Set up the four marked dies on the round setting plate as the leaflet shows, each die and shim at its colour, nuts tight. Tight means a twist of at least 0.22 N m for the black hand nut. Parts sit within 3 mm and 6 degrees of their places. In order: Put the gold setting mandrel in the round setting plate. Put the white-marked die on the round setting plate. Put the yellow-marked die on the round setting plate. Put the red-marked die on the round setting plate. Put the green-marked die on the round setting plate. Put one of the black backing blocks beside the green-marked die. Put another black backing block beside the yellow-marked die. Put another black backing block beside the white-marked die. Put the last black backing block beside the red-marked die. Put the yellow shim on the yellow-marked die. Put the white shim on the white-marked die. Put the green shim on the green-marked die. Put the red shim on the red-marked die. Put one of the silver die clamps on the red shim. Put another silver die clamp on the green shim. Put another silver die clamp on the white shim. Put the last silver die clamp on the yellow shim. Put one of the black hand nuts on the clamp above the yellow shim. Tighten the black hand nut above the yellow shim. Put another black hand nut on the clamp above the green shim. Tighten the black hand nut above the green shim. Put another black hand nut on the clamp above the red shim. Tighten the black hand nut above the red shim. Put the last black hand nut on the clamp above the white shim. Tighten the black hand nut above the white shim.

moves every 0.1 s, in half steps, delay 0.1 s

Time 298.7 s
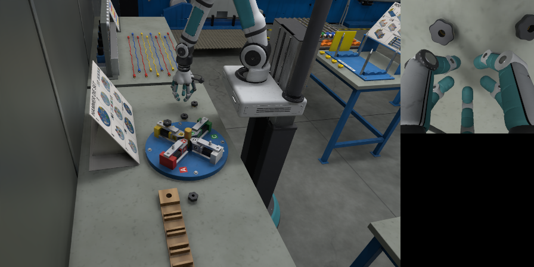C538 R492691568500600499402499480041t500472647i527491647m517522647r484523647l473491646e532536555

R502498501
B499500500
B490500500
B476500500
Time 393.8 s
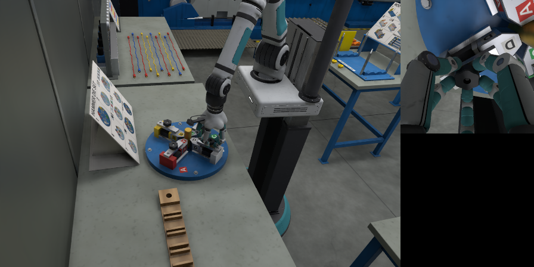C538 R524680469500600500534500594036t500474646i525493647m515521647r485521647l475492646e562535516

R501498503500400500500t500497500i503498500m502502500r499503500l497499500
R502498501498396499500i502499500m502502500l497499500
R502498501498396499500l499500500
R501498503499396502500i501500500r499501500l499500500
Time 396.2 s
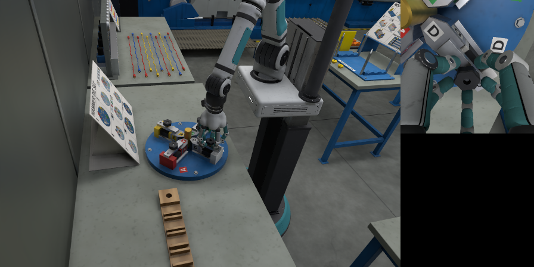C538 R524680469500600500593500464042t500471646i528491646m517524646r483524647l472491646e562535516

R501498503499396502500
R501498503499396502500
R501498503500398500500
R501498503500404500500
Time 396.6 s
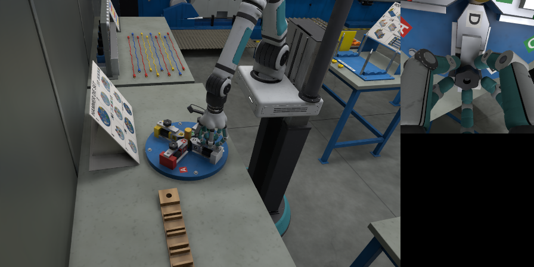C538 R524680469500600500592500540042t500471646i528491646m517524646r483524647l472491646e562535516

R501498503500440500500
R501498503500478500500
hold
hold
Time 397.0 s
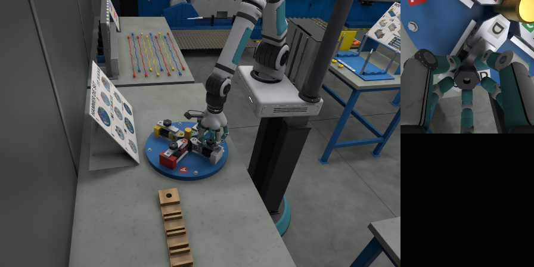C538 R524680469500600500578500563042t500471646i528491646m517524646r483524647l472491646e562535516

Rt500501500i499500500m500499500r501499500l501500500
Rt500505500i495501500m498496500r503496500l504501500
hold
Rt500505500i495502500m498496500r503496500l504501500
Rt500499500i495502500m497496500l501500500
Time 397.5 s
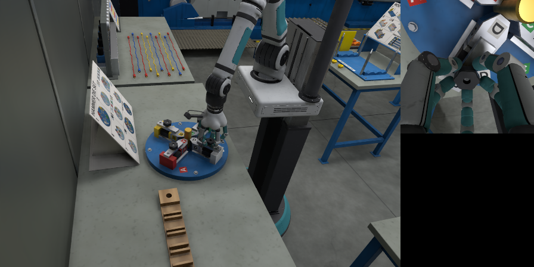C538 R524680469500600500578500563035t500475647i524492647m515520647r485521647l475492647e562535516

Ri500500499r500500499l499499500
Rt500504498i495502497m498497498r503495497l504501498
Rt500510496i489504494m494492495r508490494l511504495
R502498501500508500500t500512495i486505493m493490493r509488493l514505494
R502498501500544500500t500510496l512504495
R502498501498582499500m492490494
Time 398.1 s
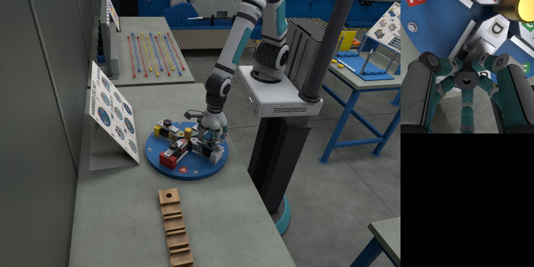C538 R524680469500600500582500558032t500476646i523493646m514519646r487520646l477493646e562535516

R501498503498600499500t500510495i485504493r508487493l512503494
R501498503500604500500t500512495i484505492m490488493r509485492l514504493
R502498501500604500500t500513494i482506491m489487491r510484491l516504492
R502498501500604500500r510483491l517505492
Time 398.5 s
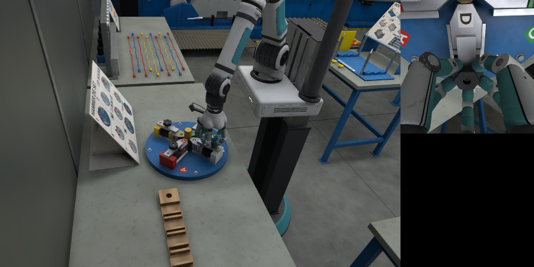C538 R524680469500600500599500487032t500476646i523493646m514519646r487520646l477493646e562535516

R501498503500604500500
R501498503500604500500
R501498503500604500500
R501498503500604500500
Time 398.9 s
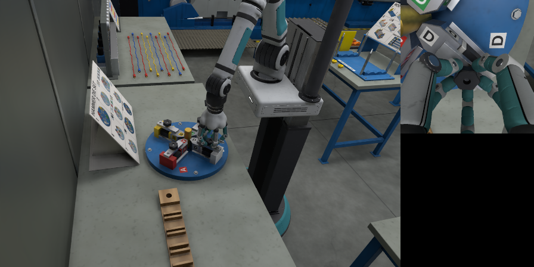C538 R524680469499600500561500421031t500476646i523493646m514519646r486520646l477493646e562535516

R501498503498604499500
R501498503498604499500
R501498503500604500500
R501498503500604500500
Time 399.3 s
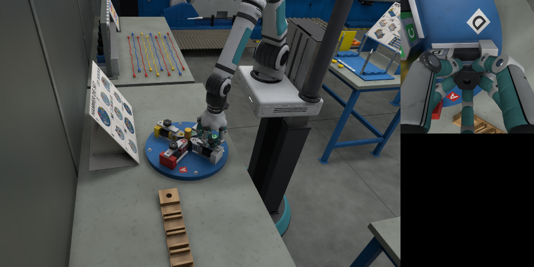C538 R524680469499600500488499401032t500476646i523493646m514519646r486520647l477493646e562535516

R501498503498604499500
R501498503498604499500
R501498503500604500500
R501498503500604500500
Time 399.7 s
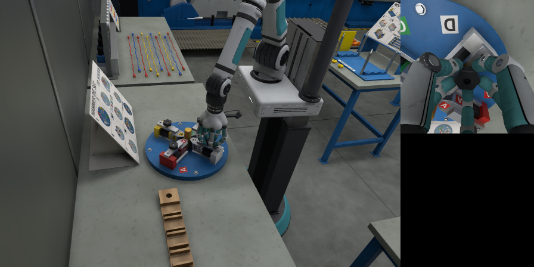C538 R524680469499600500421499438031t500476646i523493646m514519646r487520646l477493646e562535516

R501498503498604499500
R501498503498604499500
R503498504500602500500
R503498504500602500500
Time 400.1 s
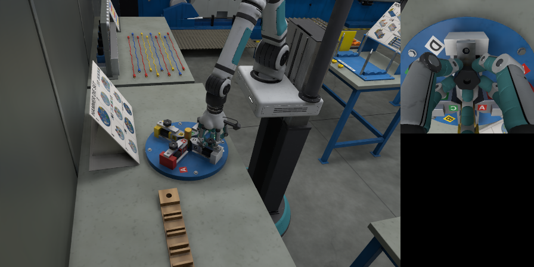C538 R524680469500600500401500512031t500476646i523493646m514519646r487520646l477493646e562535516

R503498504500604500500
R503498504500604500500
R503498504500604500500
R503498504500604500500
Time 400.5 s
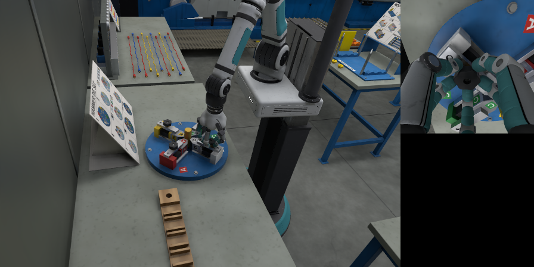C538 R524680469500600500437500578031t500476646i523493646m514519646r487520646l477493646e562535516

R503498504500604500500
R503498504500604500500
R503498504499604502500t501513493m490488492r510483489l516506491
R504498502499598502500
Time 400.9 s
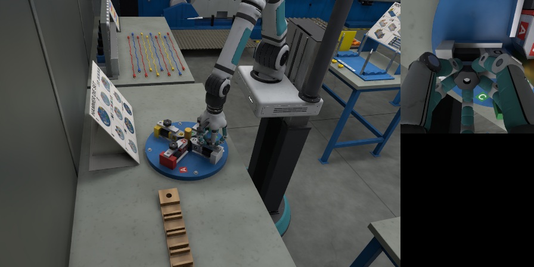C538 R524680469500600500511500599031t500476646i523493646m514519646r487520646l477493646e562535516

R504498502500560500500
R501498503500522500500
hold
hold
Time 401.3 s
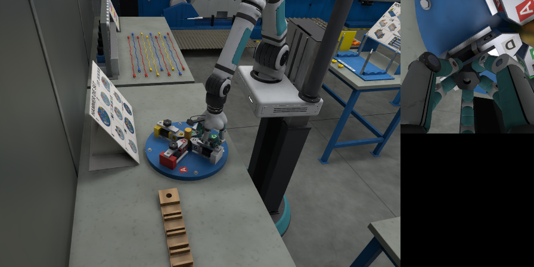C538 R524680469500600500546500589031t500476646i523493646m514519646r487520646l477493646e562535516

R502496501t501510495i486504493m492491495r507487493l512505494
Rt500504498i495501498m497497498r503495498l504502498
Rt500499500i500499500m500500499r500501500l499500500
R501498503500492500500m500501500
R501498503500456500500t500499500i501500500r500500499
R504498502500418500500m501500500r500500499l499500500
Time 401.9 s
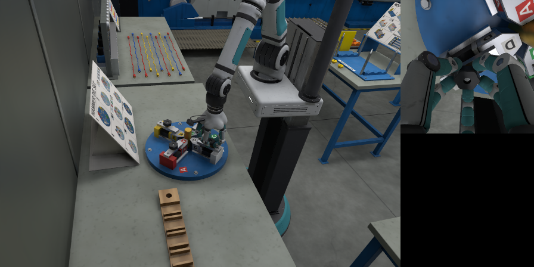C538 R524680469500600500540500592035t500474646i524493647m515520646r486521647l475492646e562535516

R504498502500400500500t500497500i502499500m502502500r498502500l498500500
R501498503500398500500i502499499
R501498503500398500500i502499499
R501498503500398500500
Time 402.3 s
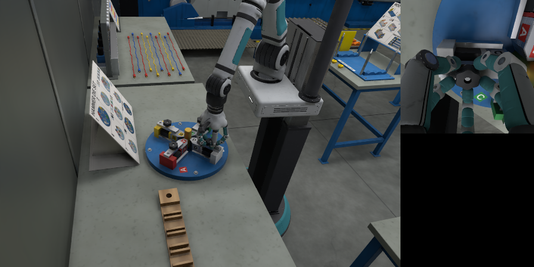C538 R524680469500600500468500595040t500472646i527492646m516522646r484523646l474492646e562535516

R501498503500396500500r499501500l499499500
R501500503500396500500m501501500
R501500503500398500500
R502498501500398500500r499500500
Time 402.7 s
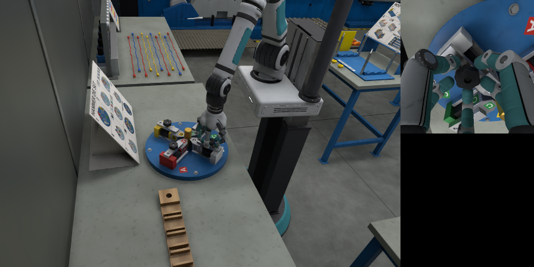C538 R524680469500600500411500545042t500471646i528492646m517523646r483524646l473491646e562535516

R502498501500398500500t500499500
R501498503500398500500
R501498503500396500500
R501498503500396500500
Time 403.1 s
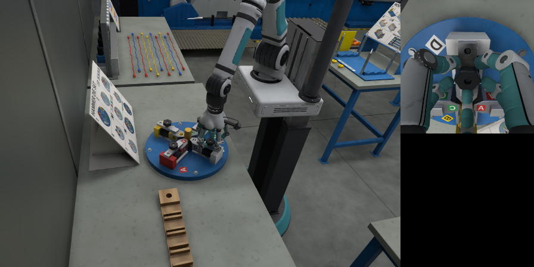C538 R524680469500600500404500470043t500470646i528492646m517523646r483524646l472491646e562535516

R502498501500398500500
R502498501500398500500
R501498503500398500500
R501498503500404500500
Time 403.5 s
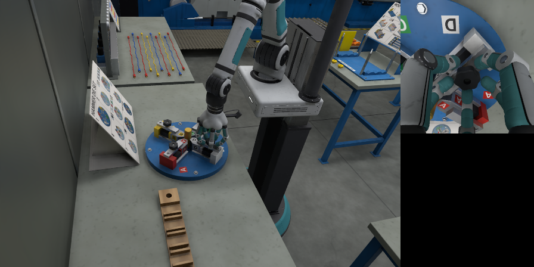C538 R524680469500600500453500412043t500470646i528492646m518523646r483524646l472491646e562535516

R501498503500440500500
R501498503500478500500
hold
hold
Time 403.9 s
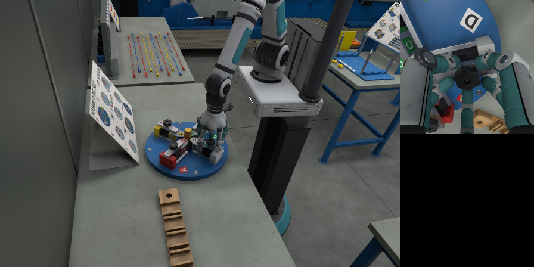C538 R524680469500600500488500401043t500470646i528492646m518523646r483524646l472491646e562535516

Rt500502500m499500500r501499500l501500500
Rt500505500i496501500m497497500r503496500l504501500
hold
Rt500505500m498497500r503496500l504502500
Rt500505500i496501500m497496500r500500499l504502500
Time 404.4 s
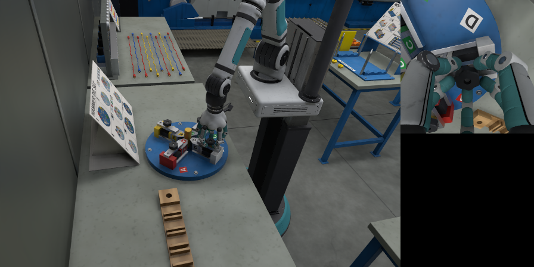C538 R524680469500600500487500401036t500475647i525492646m516521646r485521647l475492647e562535516

R502500501t500499500m500501500l500501500
Rt500501499i500499500m499499499r501499499l501500499
Rt500506497i494501497m495493496r506492497l508502496
Rt500512495i488504494m491488494r510487494l516505493
R501498503t500515493i484506491m489485491r512484491l519506490
R501498503500508500500r511485491
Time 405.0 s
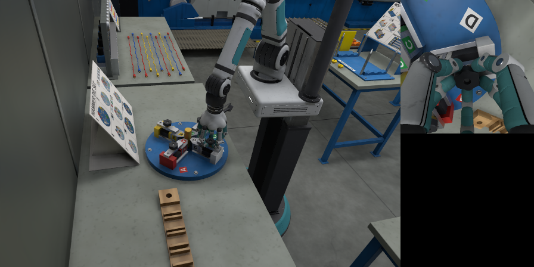C538 R524680469500600500487500401032t500477646i522493646m515519646r486520646l477493646e562535516

R501498503500544500500
R502498501500580500500l518505491
R502498501500598500500m488486491
R501498503500602500500
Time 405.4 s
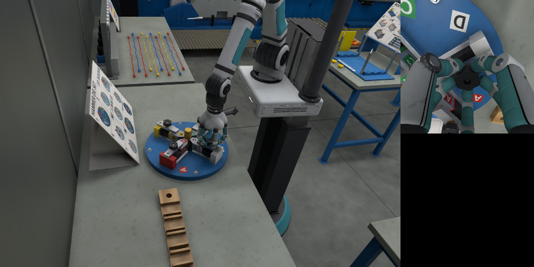C538 R524680469500600500441500419032t500477646i522493645m515519646r486520646l477493646e562535516

R501498503500602500500
R501498503500602500500
R501498503500602500500
R501498503500604500500
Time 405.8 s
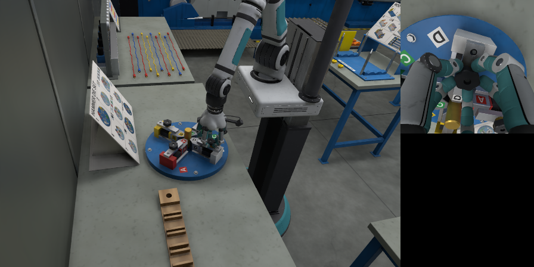C538 R524680469500600500401500483032t500477646i522493645m515519646r486520646l477493646e562535515

R501498503499604502500
R501498503499602502500
R501498503498602499500i485506492m487487491r509484491l518503491
R501498503498602499500
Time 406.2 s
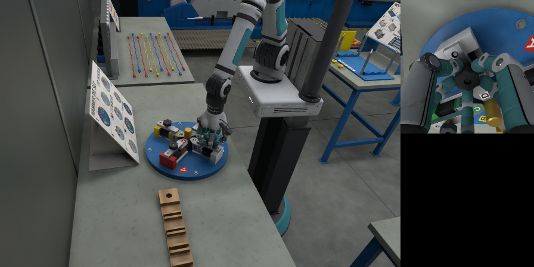C538 R524680469500600500418500557032t500477646i522492645m515519646r486520646l477493646e562535516

R501498503500602500500
R503498504500602500500
R501498503500604500500
R501498503500598500500i486510491m484489491r506483491l519500491
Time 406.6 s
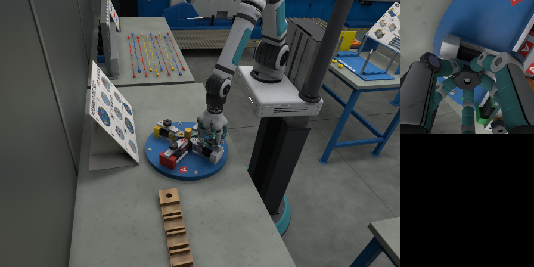C538 R524680469500600500480500598032t500477646i521489645m517518646r490521646l476496646e562535515

R501498503500562500500i487514492r503481492l520497491
Ri488516492m483491491r500479492l520497491
Ri489518492m482491491r498478491l519497491
R501498503500500500500
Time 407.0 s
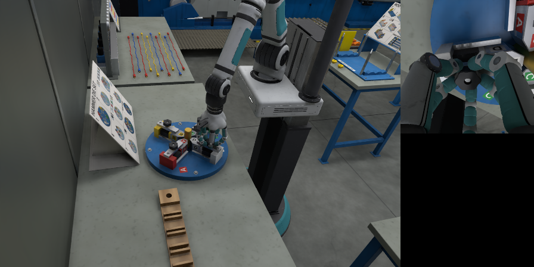C538 R524680469500600500505500600032t500477646i520488645m517517646r491522646l478494646e562535515

Ri490519492m482492491r497477491l519497491
hold
hold
hold
